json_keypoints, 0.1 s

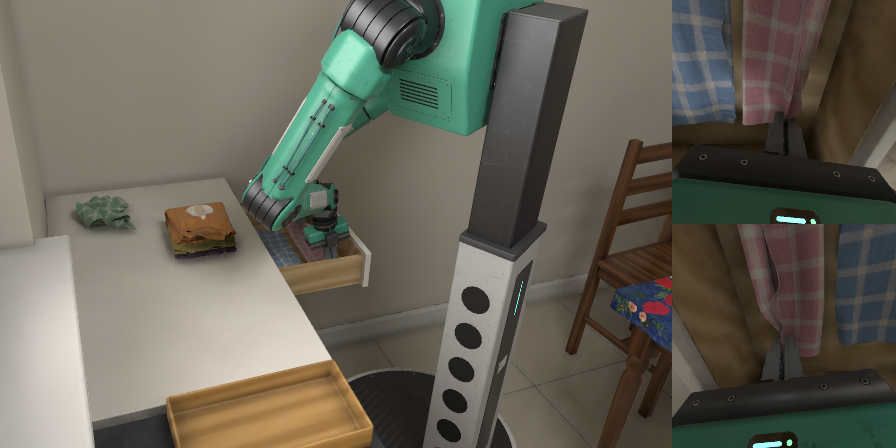R 540 -149 687, -11 -17 -98, 50 84 -20, 3. L 334 -26 687, -12 -17 -98, -50 -84 20, 3. Base. Camera -509 1197 1633, 49 -72 -49, -80 -59 7
{"right": {"points": [552.8, -128.9, 804.2, 534.3, -159.0, 689.0, 545.7, -139.8, 684.4]}, "left": {"points": [347.5, -6.0, 804.8, 327.8, -35.8, 689.6, 339.4, -16.5, 685.0]}, "base": [0.0, 0.0, 0.000]}

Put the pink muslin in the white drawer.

{"right": {"points": [552.0, -128.8, 795.7, 529.8, -167.3, 683.5, 541.7, -147.4, 676.9]}, "left": {"points": [346.5, -6.1, 796.2, 323.1, -42.5, 683.8, 333.7, -24.4, 677.8]}}
